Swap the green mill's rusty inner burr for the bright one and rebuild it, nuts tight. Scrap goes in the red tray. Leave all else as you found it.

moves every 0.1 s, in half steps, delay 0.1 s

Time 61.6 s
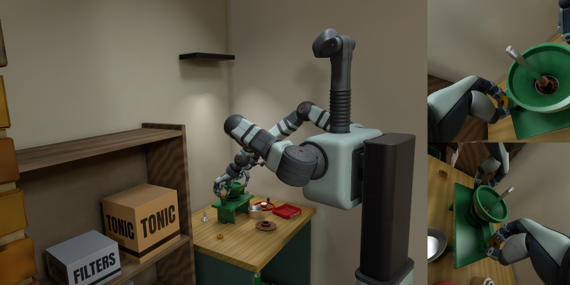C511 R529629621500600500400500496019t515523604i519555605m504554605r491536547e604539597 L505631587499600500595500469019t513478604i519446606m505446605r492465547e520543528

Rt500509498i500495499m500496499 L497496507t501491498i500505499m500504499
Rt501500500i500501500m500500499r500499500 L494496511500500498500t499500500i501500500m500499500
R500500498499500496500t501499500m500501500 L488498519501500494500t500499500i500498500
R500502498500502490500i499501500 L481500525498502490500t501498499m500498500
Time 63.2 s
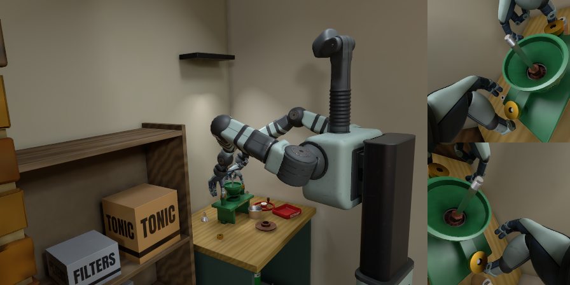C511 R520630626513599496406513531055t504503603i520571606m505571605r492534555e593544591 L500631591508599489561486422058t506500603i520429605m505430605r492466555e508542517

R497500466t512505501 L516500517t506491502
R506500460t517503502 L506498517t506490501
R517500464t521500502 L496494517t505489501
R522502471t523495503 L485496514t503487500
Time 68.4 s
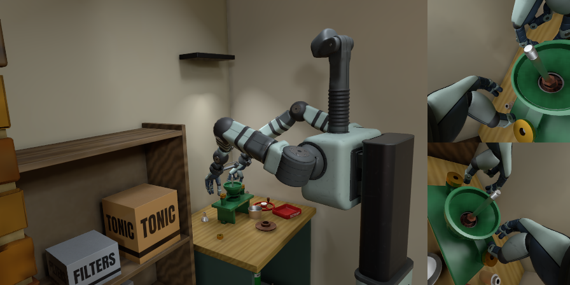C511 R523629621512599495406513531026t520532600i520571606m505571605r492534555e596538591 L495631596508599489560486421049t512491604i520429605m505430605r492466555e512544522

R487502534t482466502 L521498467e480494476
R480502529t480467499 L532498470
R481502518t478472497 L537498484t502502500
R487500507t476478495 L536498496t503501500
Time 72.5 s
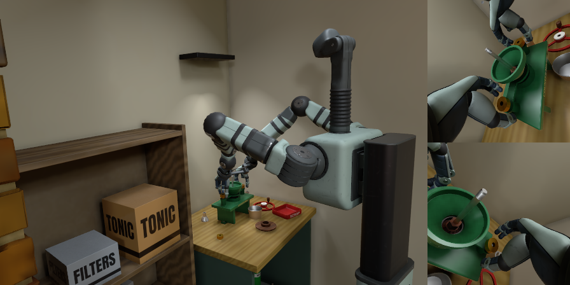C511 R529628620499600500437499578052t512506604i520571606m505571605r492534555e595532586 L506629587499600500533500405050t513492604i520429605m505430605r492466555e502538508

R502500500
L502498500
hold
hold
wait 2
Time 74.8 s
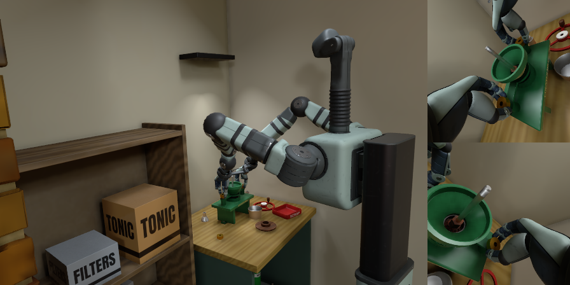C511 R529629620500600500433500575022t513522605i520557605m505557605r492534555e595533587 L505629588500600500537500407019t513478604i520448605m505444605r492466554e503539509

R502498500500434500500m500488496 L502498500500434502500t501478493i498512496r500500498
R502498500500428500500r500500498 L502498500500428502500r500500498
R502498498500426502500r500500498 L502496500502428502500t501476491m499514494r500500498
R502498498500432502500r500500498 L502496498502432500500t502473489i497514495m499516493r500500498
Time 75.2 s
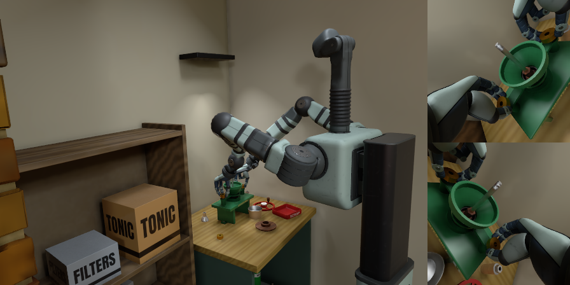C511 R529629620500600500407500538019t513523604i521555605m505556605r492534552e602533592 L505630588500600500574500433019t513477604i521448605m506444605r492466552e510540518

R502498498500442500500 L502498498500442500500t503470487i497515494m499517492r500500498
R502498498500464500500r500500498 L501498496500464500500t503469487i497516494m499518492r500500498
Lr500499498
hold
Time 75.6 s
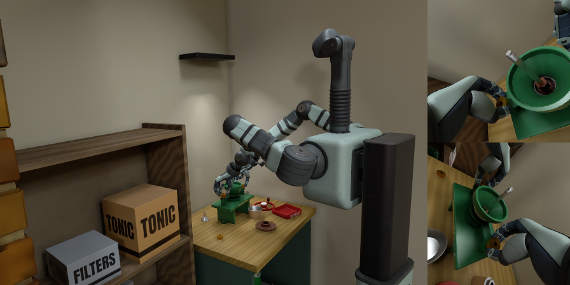C511 R529629620500600500400500497019t513523604i521555605m505556605r492534550e604538596 L505629588500600500595500469018t513477604i521449605m505444605r492466549e519543528

Rt501522492r500501498
hold
Lt502471487m502519491r500499499
R501498496
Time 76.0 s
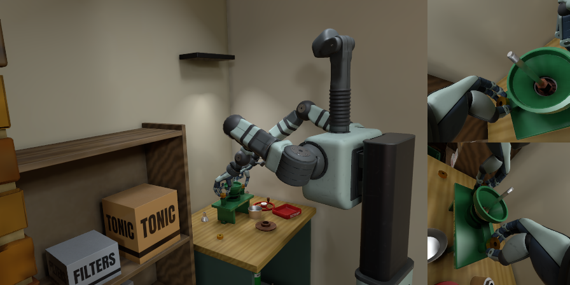C511 R529629620500600500400500496019t513523604i521555605m505556605r492535548e604538597 L506629588500600500595500469017t514476604i521449605m502444605r492465548e519543528

R499498496r500501499
hold
hold
Rt500518494i498491497m499492497 L506500501t501477491i496511496m499515494
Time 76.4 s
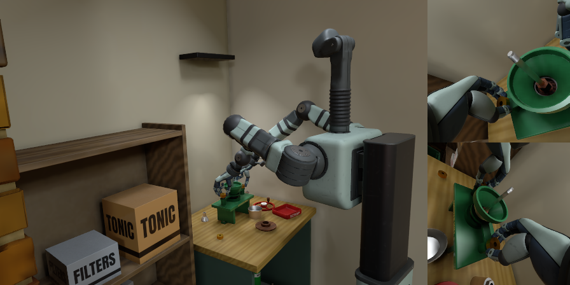C511 R529629620500600500400500497019t513523604i521555605m505556605r492536547e604538596 L505629588500600500595500469017t514476604i522449605m506444606r492464547e519543528

Rt500506498i499497499m500497499 L508502507t500492498i499504499m499505498
R499498496501500494500t500499500i500501500m500501500 L493502514499500494500t501500500i500499500m500501500
R499500496500502490500 L478502523498504490500t502501500m500501500
R500502498499508488500i500501500m500501500 L462502525495514489500t502500500i501497500m501499500
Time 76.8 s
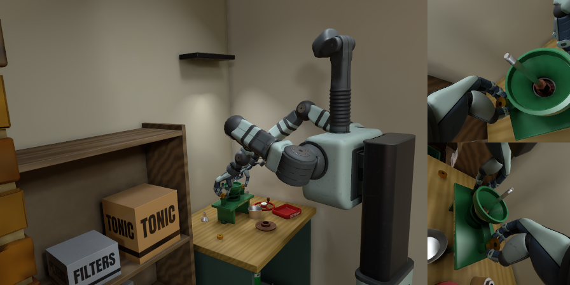C511 R529629620502600500400502496022t513522604i520556605m505556605r492536547e603538596 L505630589501600499595498470019t511478604i521450605m505443606r492464547e520544529

R497502497499514488500t501500500i500501500m500501500 L455504518495526489500t500500499
R485502497501518487500t500497500i500503500m500503500 L459502509495532489500t499503500i501496500m500496500
R473502500501520487500t500493500i500507500m500507500r500499503 L468500503495534489500t499507500i500492500m500494500r500501502
R475502509501520494500t500492500i500509500m500509500r500499504 L482500494496534493500t499509500i499489500m499491499r500501504
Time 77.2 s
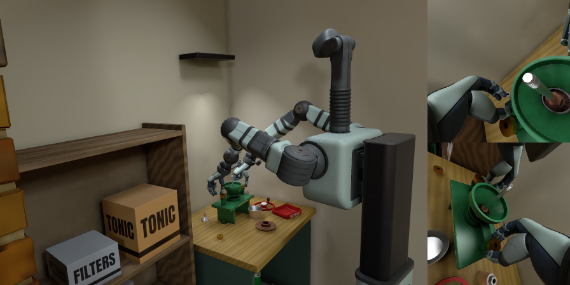C511 R528630621511599499401511506027t513518605i521558605m505558605r492536547e599538593 L498631594509599495589489455022t514478604i522447605m506442606r492464547e516546526

R480500519500520498500t501492499i499510500m500510500r500499504 L495500485500532498500t499510500i498487500m499490499r500501505
R478498521500518500500t500496499i499508500r500499505 L512500479500532500500t499509500i498488500m499490499r500501505
R475498518500518502500r500499505 L524502478500532500500t499510500m500494500r500501504
R475496508500520502500t499505500i500502500 L535504482500534498500t501512500m500498500r500501503e481496478
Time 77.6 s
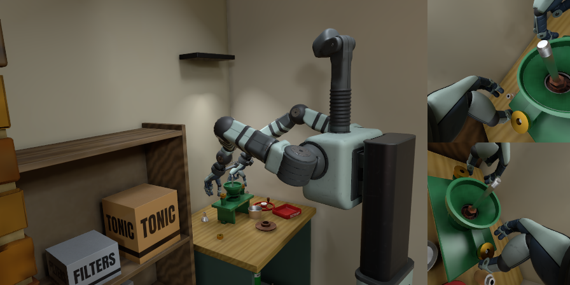C511 R524631624515599497403515520055t513501604i520569605m505569606r492534551e594542591 L496630592510599491575487435039t511483604i520433605m505431605r492465552e510543520

R476496493500518502500t502507500 L541502489500530498500t504512500i500499500m500501500r500500502e487502487
R479496480500510502500t506508500 L537500500500518500500e500502500
R488498472t509507501 L524498507t503502500e511502514
R494498464t513507501 L512498518t500497500
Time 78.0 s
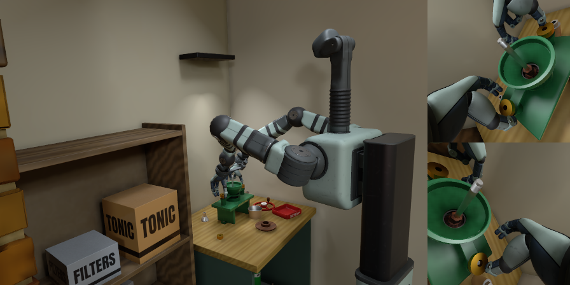C511 R520630625513599496406514532054t503504603i520571605m505570605r492534555e592544589 L503631590508599489560486421054t513496604i520429605m505429605r492466555e508542517

R502498461t517507502 L504498520
R510498463t522506502 L503496487t499496500
R516498468t525503502 L506494454
R519500475t527500502 L505494456
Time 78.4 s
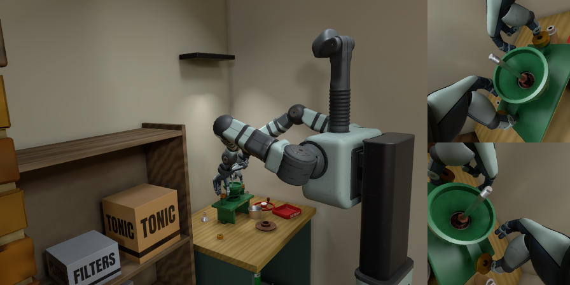C511 R521630623513599496406513532045t498513602i520571605m505570605r492534555e593540589 L505631593508599488560486421052t513493604i520429605m505429605r492466555e510542519

R519502484t529495502 L504496479
R511502495498502500500t531495501
R498502509t526500499
R488500519
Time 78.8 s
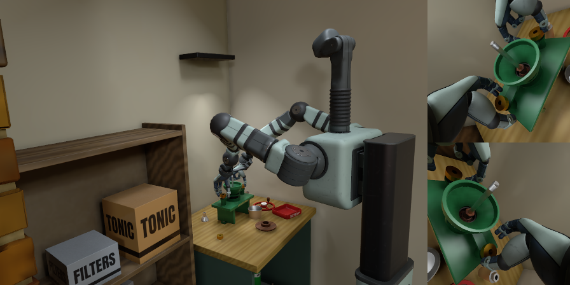C511 R525630622513599496406514531051t519507605i520571605m505570605r492534555e595539590 L506630587508599489560486421050t513492604i520429605m505429605r492466555e508540516

R481500516
R475498509t499506500
R474496504t493509502
R480496494t489509502
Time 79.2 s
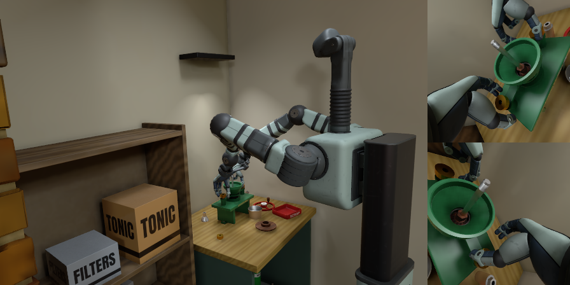C511 R521630624513599495406514532055t536503602i520571605m505570605r492534555e592543590 L505631587508599489560486421050t513492604i520429605m505429605r492466555e508540516

R490500482t490507502
R500498473t489502501
R510496471t488498501
R518496480t489497500
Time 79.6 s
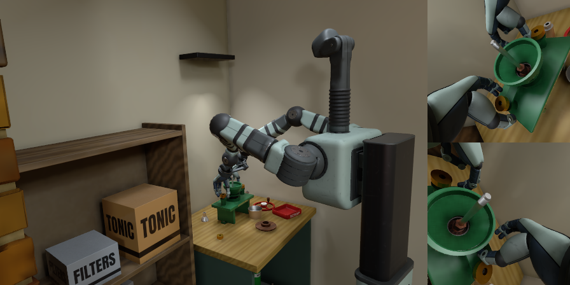C511 R518630622513599495406514532046t524512604i520571605m505570605r492534555e591542588 L505631588508599488560486421050t513492604i520429605m505429605r492466555e508540516

R523498491t492497500e514494509
R525500503t496498500
R525500513t496497500
R519498522t495496500
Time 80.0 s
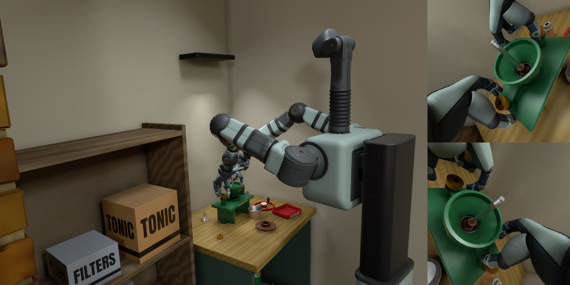C511 R522630619513599495406514532047t516511605i520571605m505570605r492534555e594539589 L505631587508599489560486421050t513492604i520429605m505429605r492466555e508540516

R510498528t493497500
R499498531t491500500
R489498525t491505500
R479498515t492509500
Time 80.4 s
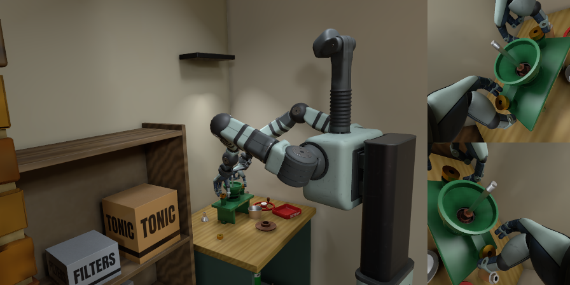C511 R524630623513599495406514532058t515500604i520571605m505570605r492534555e595541591 L506630587508599489560486421050t513492604i520429605m505429605r492466555e508540516

R472498502t497511500
R471496488t501511500
R474496477t505510500
R490496472t508506500
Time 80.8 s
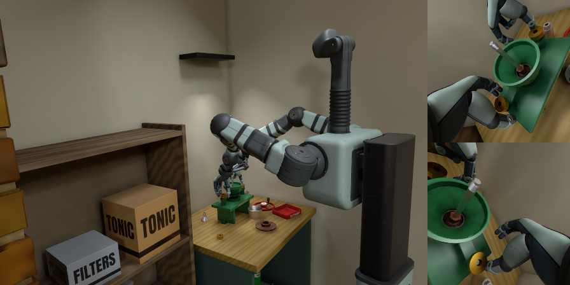C511 R519630626513599495406514532051t504507604i520571605m505570605r492534555e592544590 L506631588508599488560486421050t513492604i520429605m505429605r492466555e508540516

R503498467t510503501
R522500471t511499501
R536500478t509495501
R543500493t506491501
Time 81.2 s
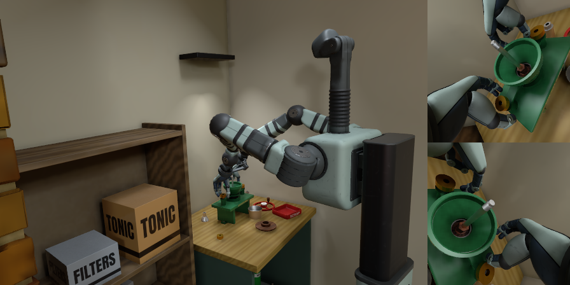C511 R519629620513599496406513532039t511518603i520571605m505570605r492534555e592541588 L505631588508599489560486421050t513492604i520429605m505429605r492466555e508540516

R540500506t501488501
R526500517t499491501
R509500523t497494500
R493500522t496499500
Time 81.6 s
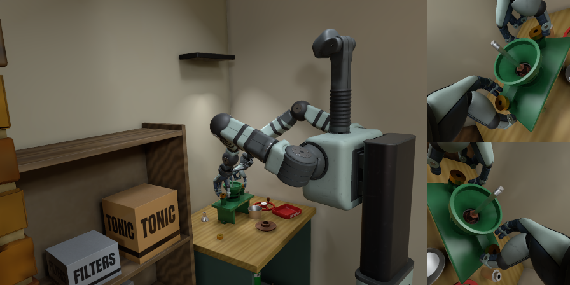C511 R526630621513599496406513532049t517508605i520571605m505570605r492534555e596537590 L506630587508599489560486421050t513492604i520429605m505429605r492466555e508540516

R478498519t496501500
R466498514t497504500
R459496507t498509500
R458496493t501512501
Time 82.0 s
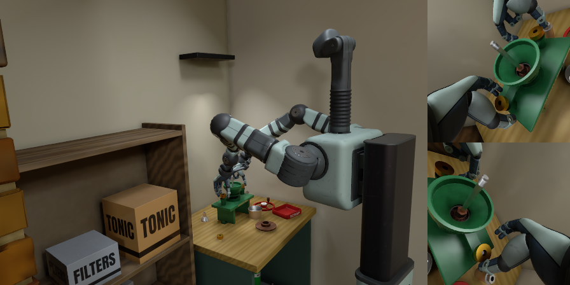C511 R523630626513599495406514532058t510499604i520571605m505570605r492534555e594542591 L506630588508599489560486421050t513492604i520429605m505429605r492466555e508540516

R467498479t505511501
R487498470t506507500
R510496469t503501500
R527496474t501497500
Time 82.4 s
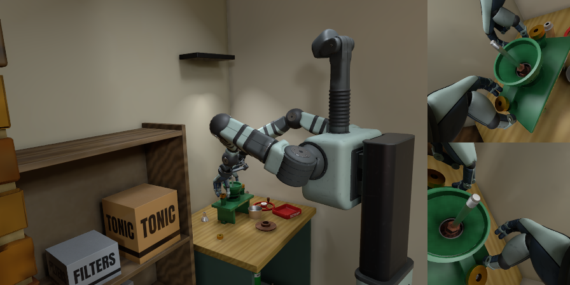C511 R516630623513599495406514532046t512511605i520571605m505570605r492534555e590545588 L505631588508599489560486421050t513492604i520429605m505429605r492466555e508540516

R539496481
R543500493t499493500
R542500503t497491500
R532500516t495492500
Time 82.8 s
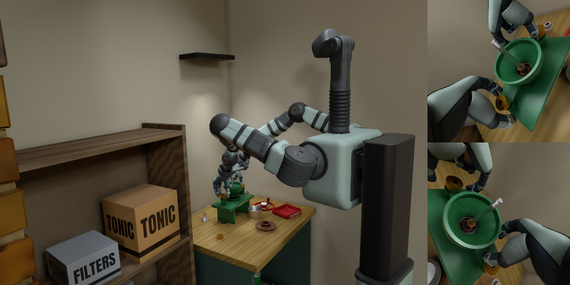C511 R522629619513599496406514532045t516513605i520571605m505570605r492534555e594538589 L505631587508599489560486421050t513492604i520429605m505429605r492466555e508540516

R517498523t496495500
R497500523t499500500
R480498521
R466498514t501503500
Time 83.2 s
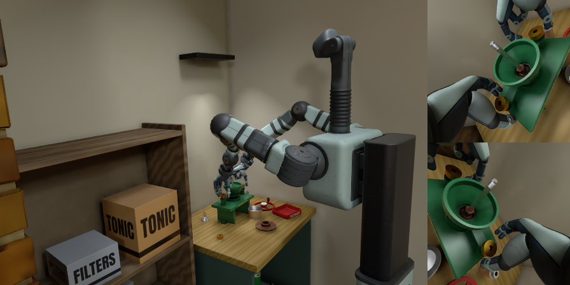C511 R526630624513599495406514532052t512505605i520571605m505570605r492534555e596539591 L506631588508599489560486421050t513492604i520429605m505429605r492466555e508540516

R460498507500502500500 L500498498502502500500
R461496500500512502500t503509501 L500498498500508500500
R470496494500524502500t507509501 L499500496500514500500
R488498484500528500500t507507500 L501498496500516500500
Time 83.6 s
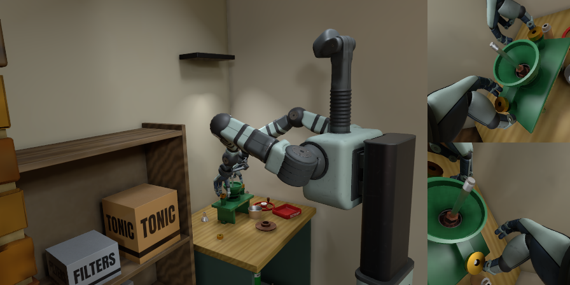C511 R519630627513599495408514536053t508505604i520571605m505570605r492534555e591545589 L506631588508599488558486420050t513492604i520429605m505429605r492466555e507540516

R506498480502530500500t505503500 L503496495502516500500
R522496479503530503500t500499500 L503496497505516503500
R535496480506530509500t499497500 L503496497509516504500
R542494485508530510500t498496500 L503496497510516506500
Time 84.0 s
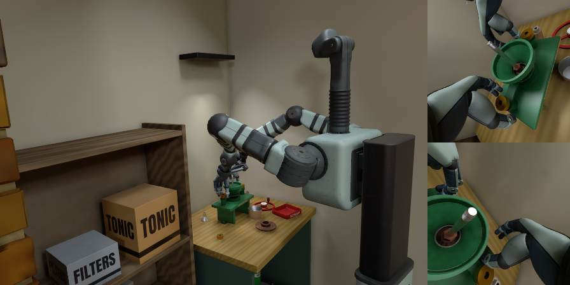C511 R518629623510599493417513555046t515512605i520571605m505570605r492534555e590541587 L505630587506599489548488413050t513492604i520429605m505429605r492466555e506540513

R545494488508530508500t496494500e519474504 L503496497511516506500
R543494491508530508500t495495500 L506496499511518504500
R537492490508526508500 L503496497511516504500
R521494493505516505500t499500500 L502496498
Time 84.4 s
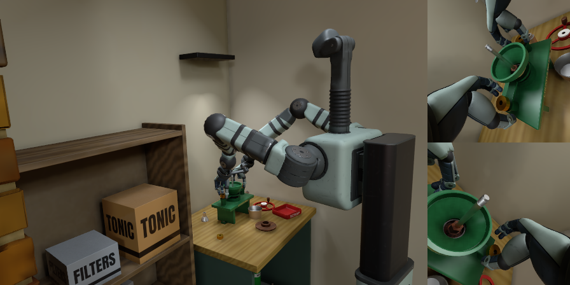C511 R527628621502600498432503573050t513508605i520571605m505570605r492534555e594534587 L506630587501600497537497407050t513492604i520429605m505429605r492466555e503540509

Rt501501500 L500498498502502502500
R502500500
hold
hold
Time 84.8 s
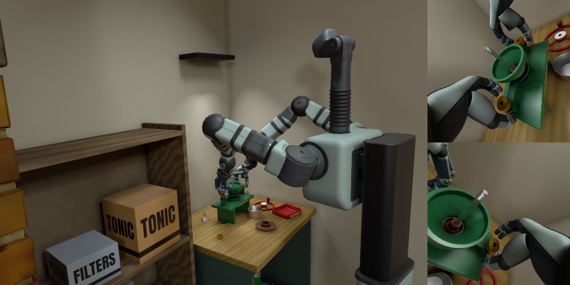C511 R529628620499600500437500578050t512508605i520571605m505570605r492534555e595532586 L505629587500600500533500406050t513492604i520429605m505429605r492466555e502540507

hold
hold
L501498496
hold
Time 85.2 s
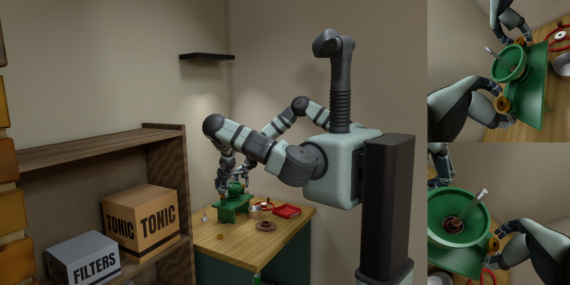C511 R529628620499600500437500578050t513508605i520571605m505570605r492534555e595532586 L505629587500600500533500406050t513492604i520429605m505429605r492466555e502540507

hold
hold
R491504514500480500500
R478508529500458498500
R478506529497452497500
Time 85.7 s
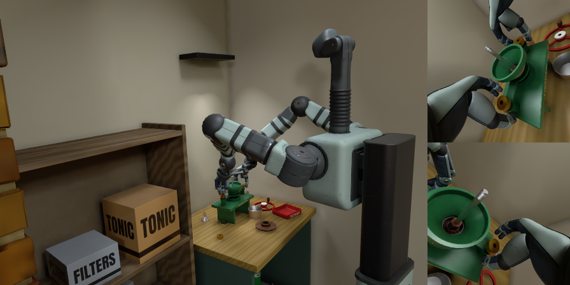C511 R528628621500600500432500574050t513508605i520571605m505570605r492534555e596533587 L505629587500600500533500406050t513492604i520429605m505429605r492466555e501540507

R482502520494452493500
R476500511494450491500t498507500
R465502499496454491500t499511500
R463502490496472491500t501512500
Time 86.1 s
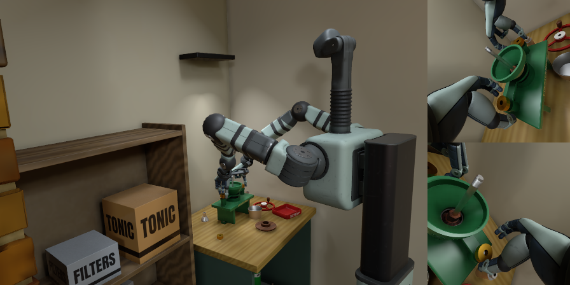C511 R524630626506600497411507544058t511500604i520571605m505570605r492534555e596539591 L506629587499600500533500406050t513492604i520429605m505429605r492466555e501540507

R467502481496490491500t505513501
R479498468497498495500t508511501
R494498462t509507501
R515498466t509501501
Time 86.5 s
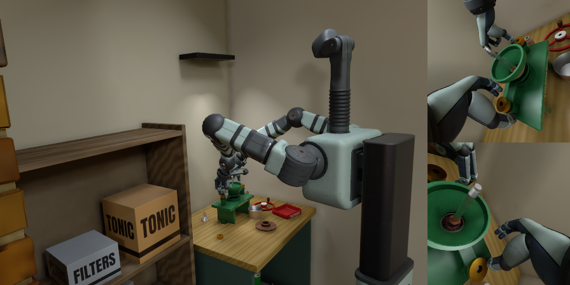C511 R518630624513599496406513531044t507513604i520571605m505570605r492534555e591544589 L505630588500600500533500406050t513492604i520429605m505429605r492466555e501540507

R530496477500502500500t505498500
R537498490t501495500
R539500502t498493500
R531498512t497493500 L502500502
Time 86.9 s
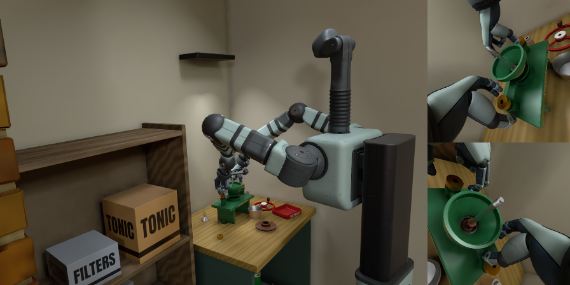C511 R522630619513599496406514532043t517514605i520571605m505570605r492534555e594539589 L505629587500600500533500406050t513492604i520429605m505429605r492466555e501539507

R518498519t496494500
R501498522t496497500
R484498522t498499500
R469498517t499501500
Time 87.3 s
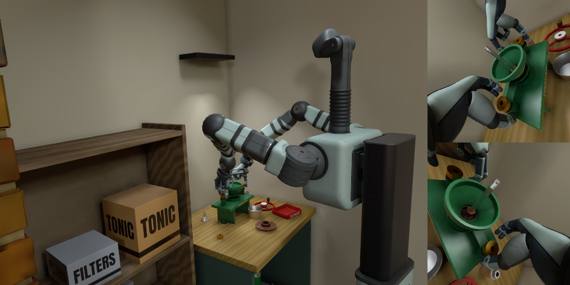C511 R526630623513599495406514532051t514507605i520571605m505570605r492534555e596538591 L505629587500600500533500406050t513492604i520429605m505429605r492466555e502540507

R459498511t499505500
R459498499t501510500
R462498486t505511501
R478496474t507509501
